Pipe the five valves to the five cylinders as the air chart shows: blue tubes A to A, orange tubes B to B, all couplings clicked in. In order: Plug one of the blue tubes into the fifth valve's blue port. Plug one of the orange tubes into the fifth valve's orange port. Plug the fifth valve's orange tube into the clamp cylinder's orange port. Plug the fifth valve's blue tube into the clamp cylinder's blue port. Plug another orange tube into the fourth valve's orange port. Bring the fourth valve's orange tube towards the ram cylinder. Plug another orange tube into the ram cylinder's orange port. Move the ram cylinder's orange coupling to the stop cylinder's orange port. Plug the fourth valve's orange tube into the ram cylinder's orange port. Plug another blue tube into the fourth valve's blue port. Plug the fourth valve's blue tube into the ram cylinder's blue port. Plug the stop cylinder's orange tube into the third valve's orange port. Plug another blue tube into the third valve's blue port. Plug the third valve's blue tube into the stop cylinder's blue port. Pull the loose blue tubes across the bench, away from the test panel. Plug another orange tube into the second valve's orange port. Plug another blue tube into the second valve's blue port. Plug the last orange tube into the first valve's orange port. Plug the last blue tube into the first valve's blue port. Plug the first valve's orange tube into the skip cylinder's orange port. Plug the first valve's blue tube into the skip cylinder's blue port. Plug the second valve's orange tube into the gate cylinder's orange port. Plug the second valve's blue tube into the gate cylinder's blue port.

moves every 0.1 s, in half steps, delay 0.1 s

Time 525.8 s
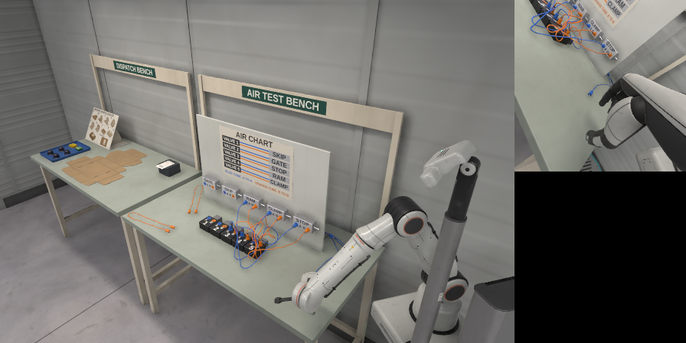C528 R546784509521596520519476595046t522519677i521613678m509562606r486557594l470556585e606658472

hold
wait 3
R501488510t500503497i500495490
R499472520t501508489i502489480
R495454537t501511479i502490480
R491440550t500506484i502491488
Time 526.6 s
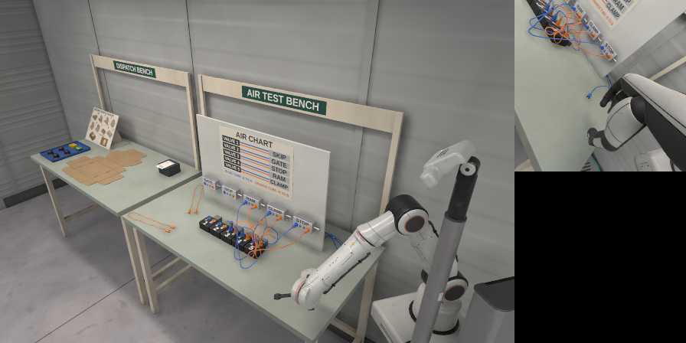C528 R546780511521596520519476595034t523526670i522603663m509562606r486557594l470556585e607658473

R488432562t500502491i502490496
R486426566t501505496i501494500
R487426570t502511497i501495500
R487428567t500505498i500497499m500500498r500500499l501500499
R489438560t500497499i500498500m499500500r500499500l501500500
